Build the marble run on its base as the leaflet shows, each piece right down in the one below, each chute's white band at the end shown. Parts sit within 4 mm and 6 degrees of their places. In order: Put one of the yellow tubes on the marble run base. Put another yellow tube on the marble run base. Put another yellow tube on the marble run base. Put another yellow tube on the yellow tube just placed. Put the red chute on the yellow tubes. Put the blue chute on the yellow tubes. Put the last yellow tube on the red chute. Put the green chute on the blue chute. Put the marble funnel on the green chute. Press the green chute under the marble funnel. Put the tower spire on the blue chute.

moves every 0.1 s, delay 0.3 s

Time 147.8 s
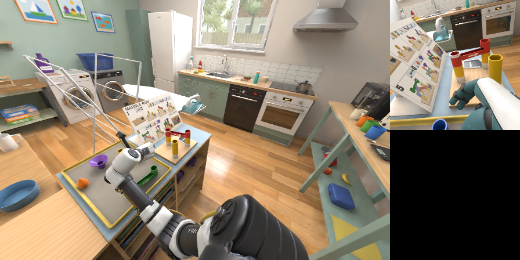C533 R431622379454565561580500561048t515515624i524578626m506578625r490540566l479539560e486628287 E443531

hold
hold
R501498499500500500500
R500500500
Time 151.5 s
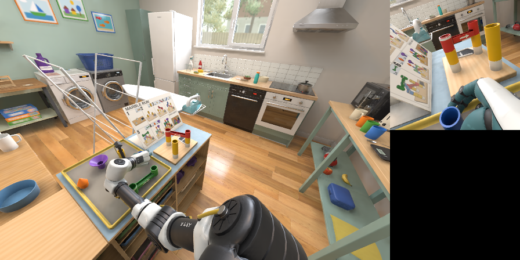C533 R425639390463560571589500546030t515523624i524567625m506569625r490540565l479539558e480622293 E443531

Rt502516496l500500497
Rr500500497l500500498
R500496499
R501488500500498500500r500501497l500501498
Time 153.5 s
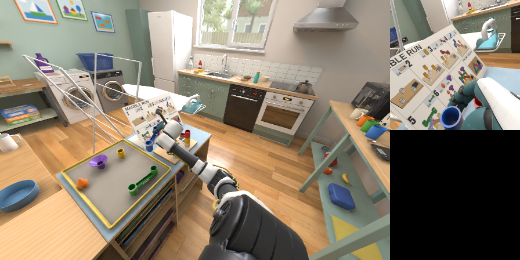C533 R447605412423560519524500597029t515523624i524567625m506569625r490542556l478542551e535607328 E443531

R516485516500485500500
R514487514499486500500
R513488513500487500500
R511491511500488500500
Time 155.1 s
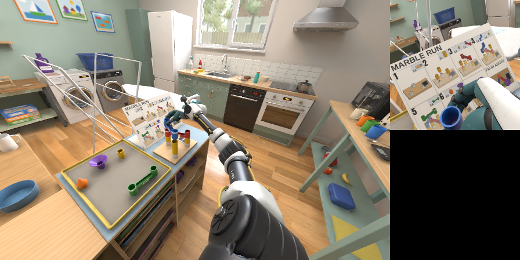C534 R459601425423560479474500597030t516523624i524567625m506569625r490543556l478542551e539586339 E443531

R500500497501500499500
R500502497501501498500
R500504496501501497500
R500503497501501497500
R501504497502501497500
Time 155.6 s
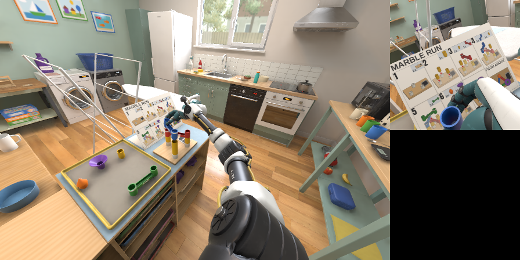C534 R459601425423561479474500597030t516523625i524567625m506569625r490543556l478542551e540586339 E443531

R501503497
R501503497
R500502498
R500504498
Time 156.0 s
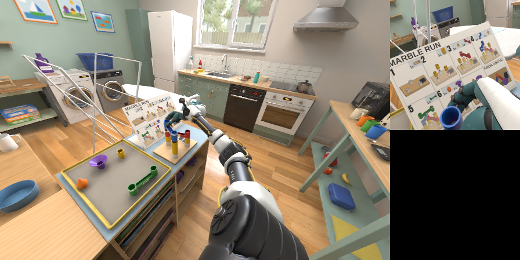C534 R459604424425564482475499597030t516523625i524567625m506569625r490543556l478542551e540587338 E443531

R500504498
R501504498
R501503498
R501503498
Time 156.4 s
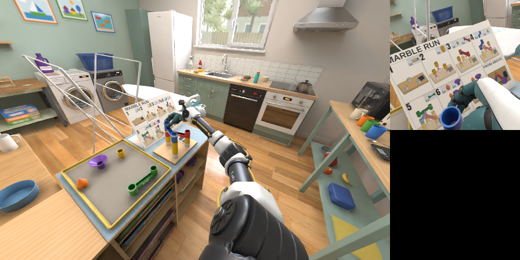C534 R459606424425564482476499597030t516523625i524567625m506569625r490543556l478542551e540588338 E443531

R501502498t501513497
hold
Rt500513497
Rt500515496i499491498m500494498
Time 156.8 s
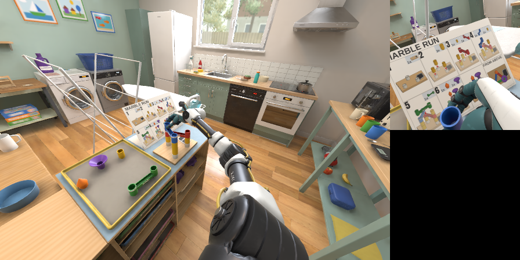C534 R459607424425564482476499597030t516523625i524567625m506568625r490543556l478542551e540589338 E443531

Rt500516496m500493498
Rt500509498i499495499m500496499
R500498498t500501500i499500500m500499500
Rt500498500i500502500m500502500
Rt500496500i500504500m500504500
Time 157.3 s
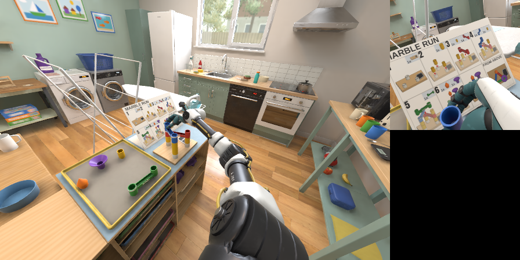C533 R459608425425564482476499597032t516522624i524569626m506570625r490543556l478542551e540589338 E443531

R500498498t500492500i500510500m500509500r500499502l500499501
Rt499493500r500498503l500498504
Rt499497500i500505500m500505500r501497505l501497504
Rr500499506l501499505
hold
R501496499r500500504l500500503
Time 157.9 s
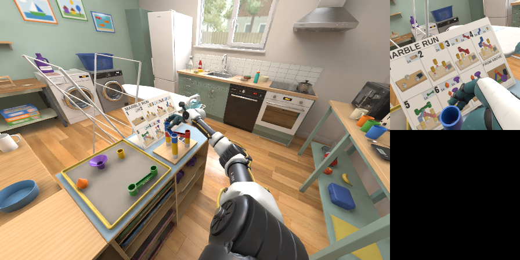C534 R459608424425564482476499597048t516515624i524578626m506578625r490541559l478540554e540589338 E443531

R503487499r500500502
R504475499r500500502l500500502
R493460496504499499500r500500501
R478451493509497499500l501500501
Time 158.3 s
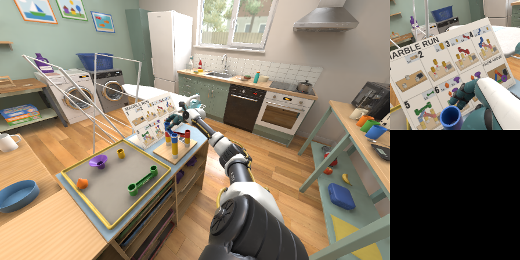C534 R460607425425564482476499597047t515516624i524578626m506578625r490540565l478539558e540588338 E443531

R462446488513496499500
R454447484515496499500
R449448478516497499500
R449451473516499498500
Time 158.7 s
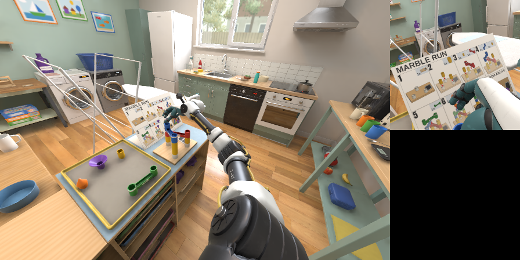C534 R453590423427566486473490596047t515516624i524578626m506578625r490540566l479539559e535587340 E443531

R450458467515502497500
R450468461513504497500
R454489456510505497500
R458509453508507498500
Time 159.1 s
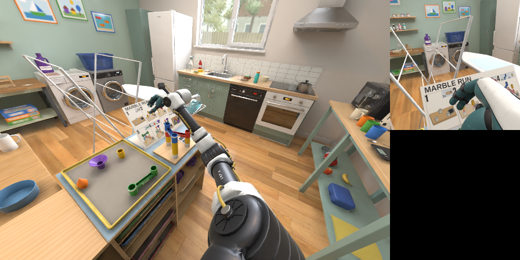C534 R434572414429570499470472591047t515516624i524578626m506578625r490540566l479539559e517592339 E443531

R466533457505507500500
R473550466501507503500
R479563478496505504500
R482568488493503506500
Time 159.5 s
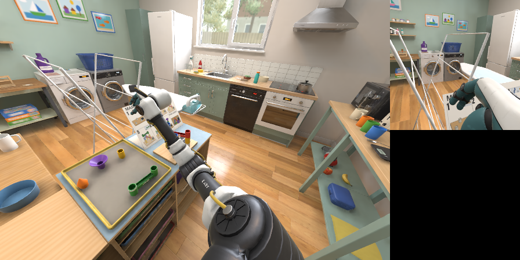C533 R417577397431571513478462590047t515516624i524578626m506578625r490540566l479539559e499604328 E443531

R484570496488501507500
R486570500484500508500
R489561503481500509500
R492555503480500510500
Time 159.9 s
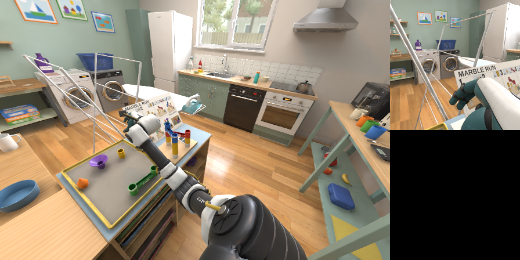C533 R410600393427568510484469594047t515516624i524578626m506578625r490540566l479539559e499617316 E443531

R494543502481500511500
R497532501484501509500
R499518500490501506500
hold
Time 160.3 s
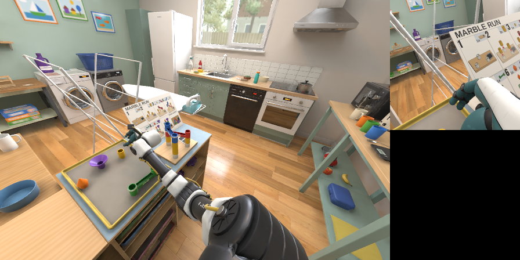C533 R406622394419558493486492599047t515516624i524578626m506578625r490540566l479539559e500619314 E443531

R500499499
hold
hold
R494504498
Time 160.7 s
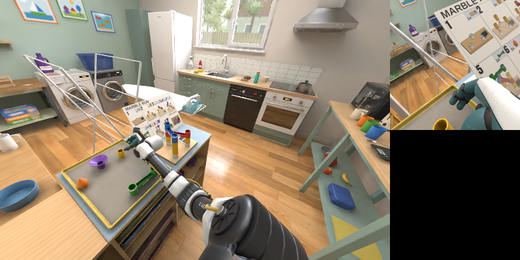C533 R406626394416553489487500599047t515516624i524578626m506578625r490540566l479539559e501619314 E443531

R488511497
R482518496
R480521496
R481521496
R485520497
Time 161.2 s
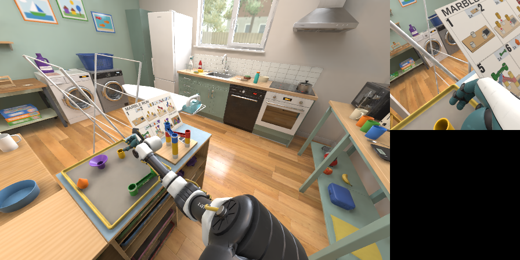C533 R403630394416553489487500599047t515516624i524578626m506578625r490540566l479539559e497619312 E443531

R489514497
R493510498
R496504498
hold
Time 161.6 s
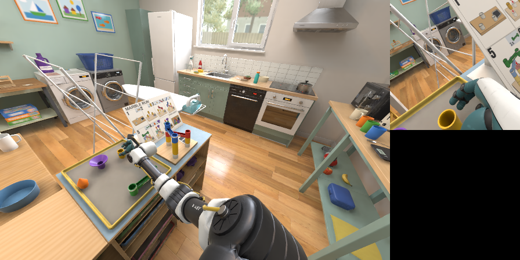C533 R396638393416553489487500599047t515516624i524578626m506578625r490540566l479539559e490618310 E443531

hold
hold
Rt500505500i499494500m500495500
hold
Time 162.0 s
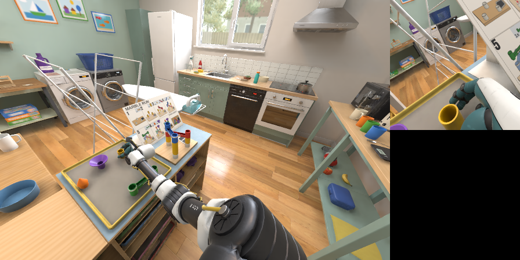C533 R394640393416553489487500599047t515516624i524578626m506578625r490540566l479539559e489617310 E443531

Rt500505500i500494500m501495500
Rt500504500i500494500m501495500
Rt500504500i500494500m500495500
Rt500504500i500494500m500495500
Rt500499500i500499500m500495500
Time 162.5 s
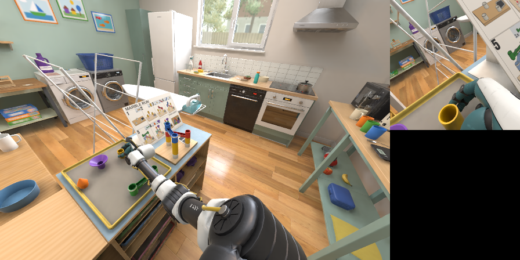C533 R394640393416553489487500599034t515521624i524570626m507571625r490540566l479539559e489617310 E443531

Rt500505499i500497499m500498499
Rt500511498i499495498m500497498r500500498l500500498
Rt501517496i499493498m499495498r500500497
Ri499493498l501500497
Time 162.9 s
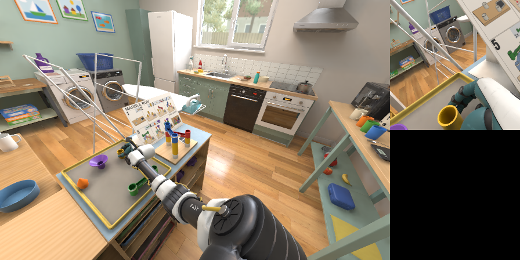C533 R394640393416553489487500599032t515520625i524567626m507568626r490540566l479539559e489617310 E443531

Ri499492498m500494498r500500497
Ri499491498m500493498r500500497l501501498
Rl500500498
Rr500500497l500500498
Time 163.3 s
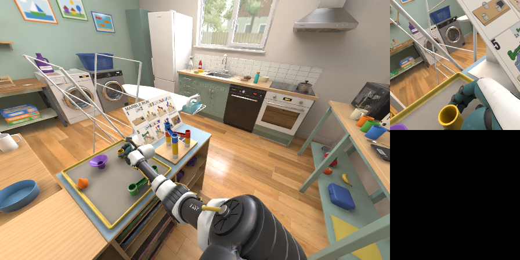C533 R394640393416553489487500599030t515523624i524568625m506569625r490540563l479539556e489617310 E443531

R501496499
R501487498500501500500r500501497l500501498
R503477498500503500500
R509466497500508500500
R518460497500514500500r499501498l500501498
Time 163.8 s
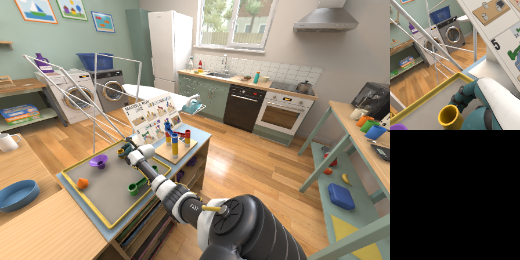C533 R395639393416553489487500599030t515523624i524567626m506568625r490540559l479540553e489617310 E443531

R531455497500519500500
R542453499500522500500
R551454502500524500500r500502499l500501500
R555457505501524500500
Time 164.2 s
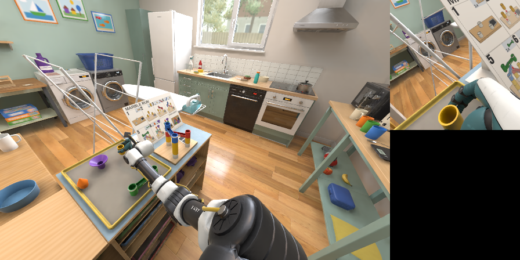C533 R399628393415553500500500600030t515523624i524567626m506568625r490541557l479541552e493621308 E443531

R558460508500524500500
R558463510500522500500
R560465512500522500500
R561468514500522500500
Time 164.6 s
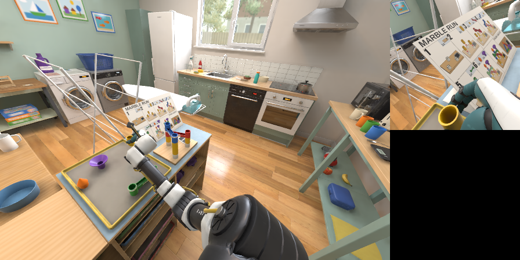C533 R421610396420553529534500594030t515523624i524567626m506568625r490543556l478542551e502623308 E443531

R562470517500522500500
R561473518500522500500
R562476520500522499500
R562480521500521499500
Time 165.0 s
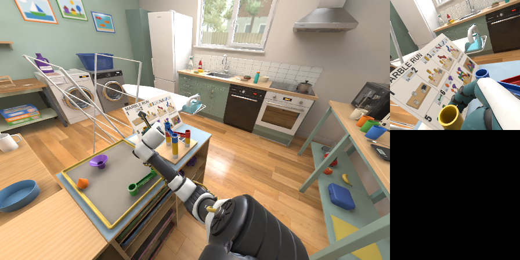C533 R444598402431553550559500581030t515523624i524567626m506568625r490543556l478542551e513620316 E443531

R563484524500522499500
R563491525500522500500
R558501525500523500500
R551510522500521499500
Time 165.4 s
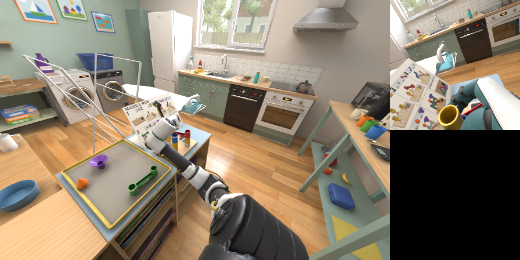C533 R465591410446553565577500564030t515523624i524567626m506568625r490543556l478542551e527611325 E443531

R537522516500518499500
R523528510500514500500
R511528504500509500500
R504521501
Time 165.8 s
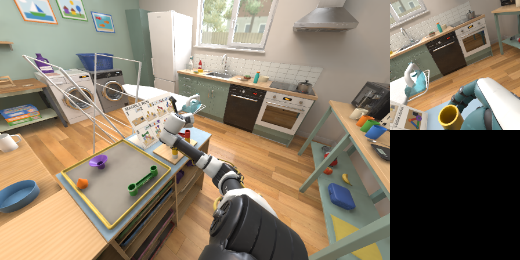C533 R487593420466553578592500540030t515523624i524567626m506568625r490543556l478542551e536605329 E443531

R501511499
R500504498500501500500
hold
hold
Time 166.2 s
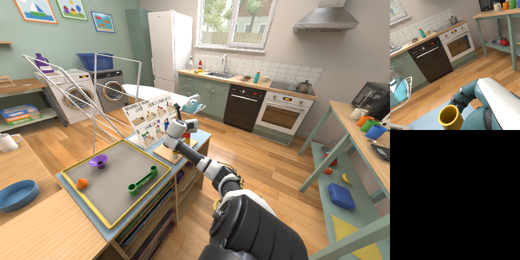C533 R492603422474553581595500531030t515523624i524567626m506568625r490543556l478542551e535609326 E443531

hold
R500499499499500500500
R500500500498500500500
R501502500497500500500
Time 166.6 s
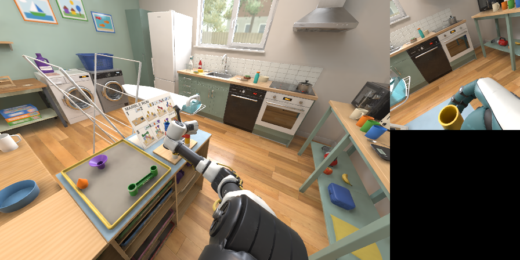C533 R492604422475553581595500530030t515523624i524567626m506568625r490543556l478542551e534609326 E443531

R501502500
R501502499
R500503499
R500504498
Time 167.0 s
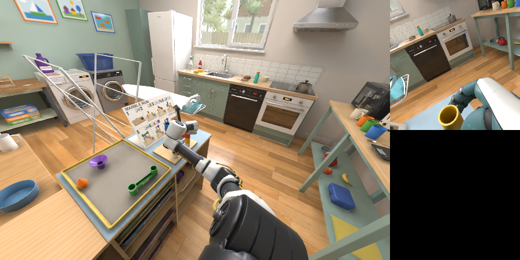C533 R492605423475556579595501530030t515523624i524567626m506568625r490543556l478542551e533609326 E443531

R500504498
R500504498
R500504498
R500503498
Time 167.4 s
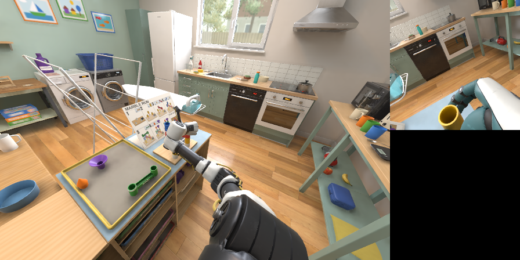C533 R492607423475556579595500530030t515523624i524567626m506568625r490543556l478542551e533610326 E443531

hold
hold
hold
R500499499t501508499i499496499m500497499
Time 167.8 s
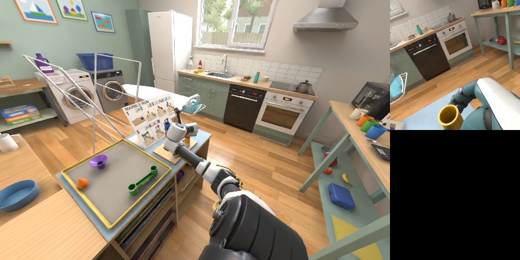C533 R492609423475555579595500530030t515523624i524567626m506568625r490543556l478542551e533611325 E443531

R500498499t499500500i499500500m500499500
Rt500498500i500502500m500502500
Rt500496500i500504500m500504500
Rt500493500i500511500m500509500r500499502l500499501
Rt500493500i500509500r500496504l501498505
R500497498t500497500r500499505l500499503
Ri500501500r500499503l501498505
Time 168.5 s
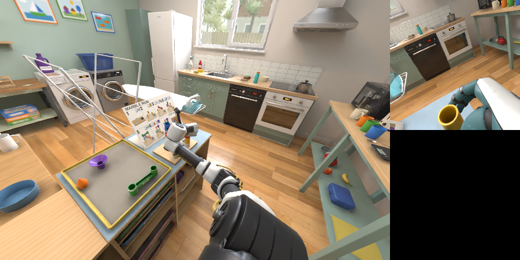C533 R492609423475556579595501530040t515518624i524572626m506573625r490543556l478542551e533610325 E443531

Rt500501500r500501504l501499504
R500493498t500501500l501499504
R500483496r500501503l500500502
R495472490r500500502l500500501
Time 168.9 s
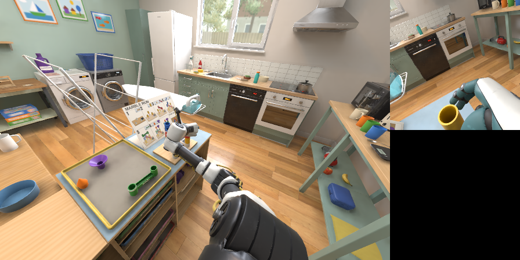C533 R492609422475556579595501530048t515515624i524578626m506578625r490541561l479539557e533610325 E443531

R486465483500501499500l500500501
R477467476499502499500r500499501
R471473473499503500500r500499501
R472481475499503500500
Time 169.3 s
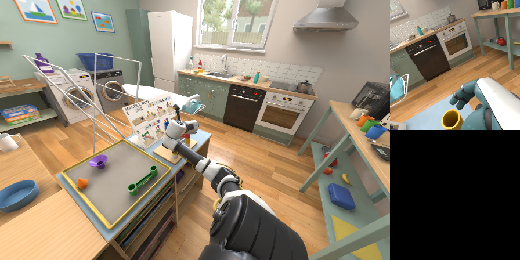C533 R490600419475556579596500530047t515515624i524578626m506578625r490541565l479539559e531609326 E443531

R477488479500503500500
R486492486
R494496492500501500500
R499497497
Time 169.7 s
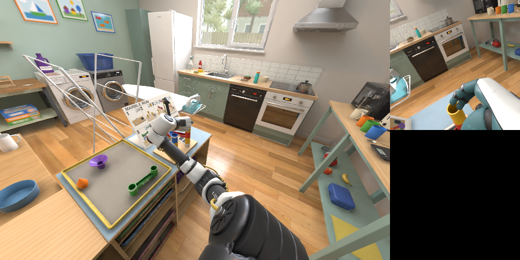C533 R480593411479557579597500526047t515515624i524578626m506578625r490540566l478539560e514613324 E443531

hold
hold
hold
B498506500
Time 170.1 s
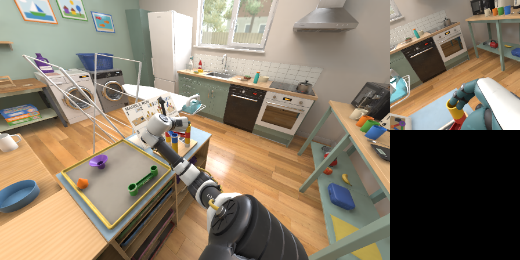C533 R478592409479557579597500525047t515515624i524578626m506578625r490540566l478539560e511614323 E443531

B494517500
B490529499
B487539499
B484548499
B482554499
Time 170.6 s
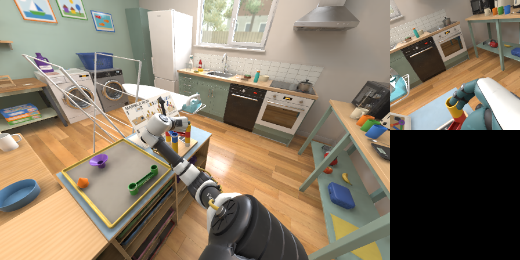C534 R478593408479558579597500525047t515515624i524578626m506578625r490540566l478539560e510614318 E443531

B480558499
B480557499
B481555499
B484549498
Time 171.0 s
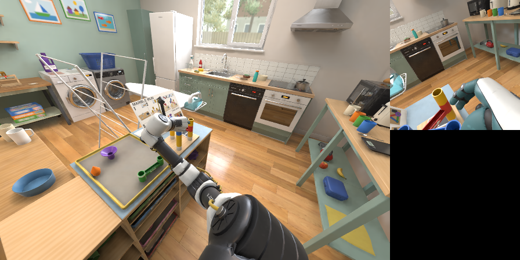C534 R478592408479557579597500525047t515515624i524578626m506578625r490540566l478539560e510614319 E443531

B486541499
B489531499
B494518500
hold
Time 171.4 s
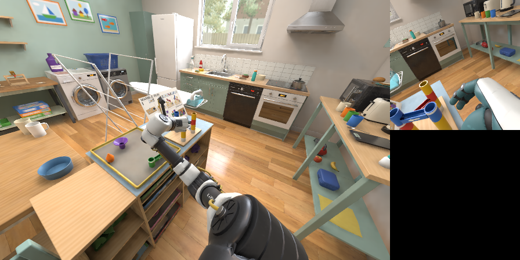C533 R478592410479557579597500525047t515515624i524578626m506578625r490540566l478539560e511614322 E443531

hold
hold
hold
hold
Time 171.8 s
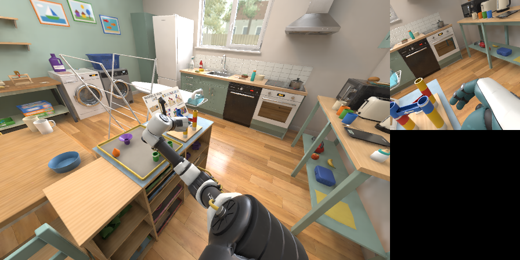C533 R479592410479557579597500525047t515515624i524578626m506578625r490540566l478539560e512614324 E443531

hold
hold
hold
hold
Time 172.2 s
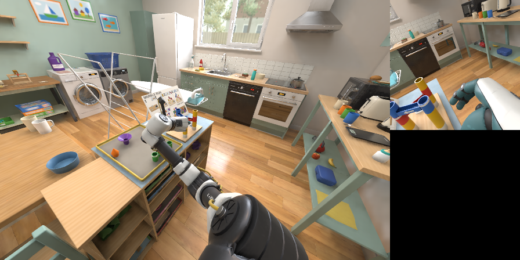C533 R478592409479557579597500525047t515515624i524578626m506578625r490540566l478539560e511614323 E443531

hold
hold
R493503490500501500500
R485510481499502500500
